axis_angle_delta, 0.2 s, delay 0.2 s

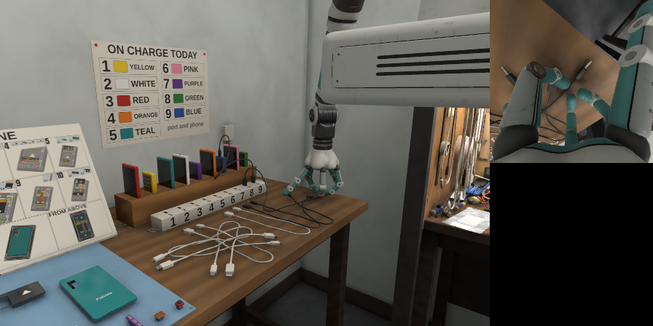R 458 -343 14, 0 0 -100, -94 33 0, 20, tips 0 -18 132, 111 -36 131, 10 14 132, -11 15 133, -112 -36 130. Base. Camera -31 560 354, 65 -72 -23, -74 -67 -1

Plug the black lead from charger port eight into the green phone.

position: 0.0 0.0 -1.5; rotation: -0.63 -0.78 0.01 0.1; thumb: 0.0 0.1 0.0; index: 0.2 -0.1 -0.2; middle: 0.0 0.0 0.0; ring: 0.0 0.0 0.0; little: -0.2 -0.1 -0.1
base: 0.0 0.0 0.0
